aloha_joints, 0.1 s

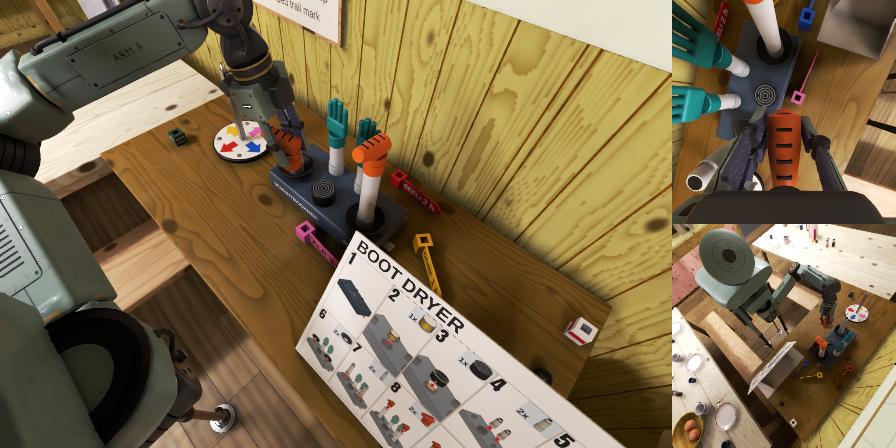R joints -91 110 68 106 -124 -93 50, 617 182 242, 13 -22 -97, -95 -30 -7, 39. Torso joints 601. Base. Camera 356 -188 647, 41 39 -82, 70 -71 2
[-1.588, 1.915, 1.181, 1.845, -2.172, -1.617, 0.865, 0.32, 0.601, 0.000, 0.000, 0.000]

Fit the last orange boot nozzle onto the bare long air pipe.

[-1.561, 1.928, 1.147, 1.788, -2.134, -1.622, 0.560, 0.23, 0.602, 0.000, 0.000, 0.000]
